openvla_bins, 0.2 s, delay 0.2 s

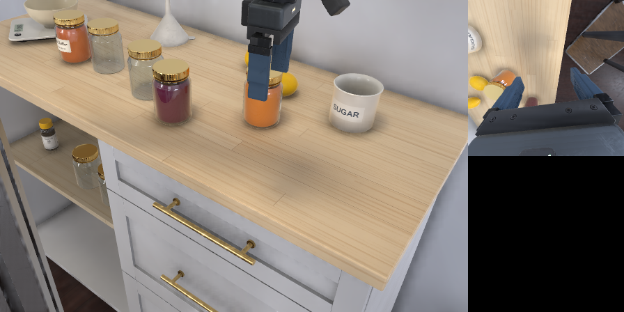R 55 -122 694, -3 80 60, -38 54 -75, 94. Camera 524, 3 -80 -60

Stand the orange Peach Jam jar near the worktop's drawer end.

130 113 162 131 106 111 255
